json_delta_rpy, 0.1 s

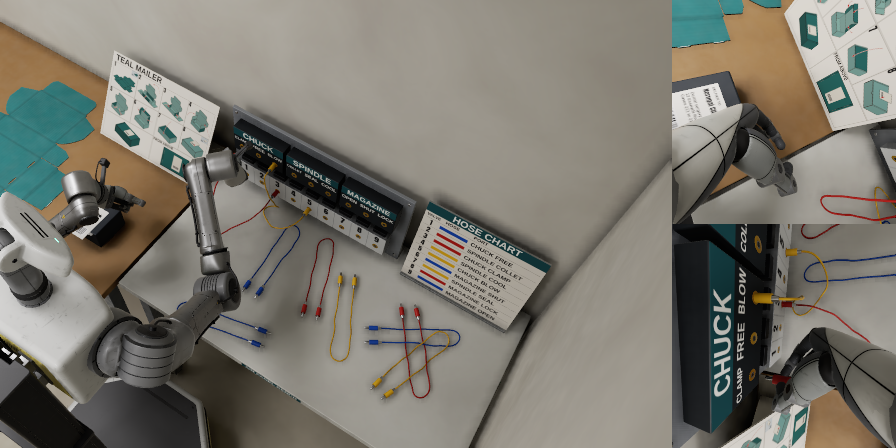R 760 72 200, 60 70 -38, 0 -47 -88, 2, tips 17 37 122, 19 62 123, 7 48 68, -11 46 60. L 512 220 131, 48 -69 -54, -18 -68 71, 11, tips 17 -31 122, 18 -70 123, 7 -47 80, -11 -43 71. Base. Camera -155 -722 1715, 49 23 -84, 52 -85 8

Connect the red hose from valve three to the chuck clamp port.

{"right": {"grip": 0.00}}
